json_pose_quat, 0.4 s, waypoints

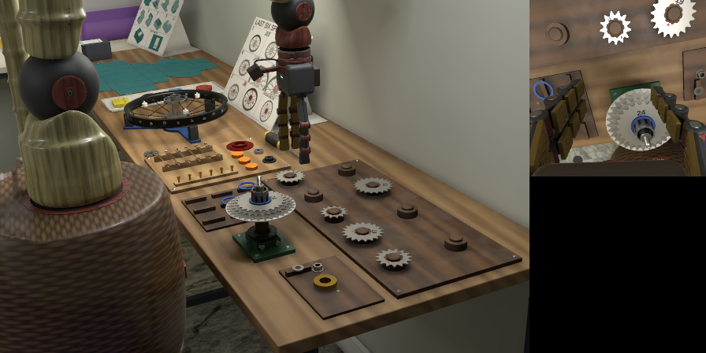R 476 88 984, -1 0 -100, -6 -100 0, 80. Camera -1 -1190 1487, 28 88 -38, 94 -32 -6
{"arm": {"position": [0.476, 0.088, 0.984], "rotation": [0.002, 1.000, -0.028, -0.007], "gripper": 0.080}}

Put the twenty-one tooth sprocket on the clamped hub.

{"arm": {"position": [0.606, 0.142, 0.922], "rotation": [-0.001, 0.991, -0.132, -0.003], "gripper": 0.098}}
